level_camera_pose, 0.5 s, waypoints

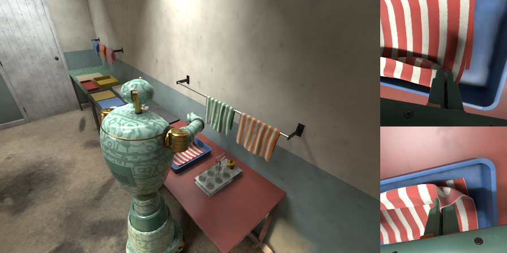R 19 996 1326, -7 100 -6, 77 9 63, 2. L -140 1000 1190, 25 96 11, -82 27 -50, 2. Base. Camera 1084, 1 55 84, 100 -2 0
R505749581493600494577509563002 L465750548525596511418527450002 B500500500

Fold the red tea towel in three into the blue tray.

R504749582493600494577509563000 L465750548525596510418527449000 B500500501
